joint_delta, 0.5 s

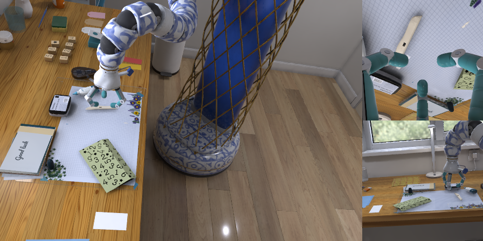R joints 8 12 -30 21 -57 -39 -57, 760 -9 817, 10 -3 -100, 58 81 4, 47, tips 0 -31 133, 27 16 133, -27 16 133. Torso joints 534. Camera 1243 619 1583, -60 -37 -71, -67 72 19

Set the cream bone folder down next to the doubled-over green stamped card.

R564487456496436494451499t500500500i501500500m499500500
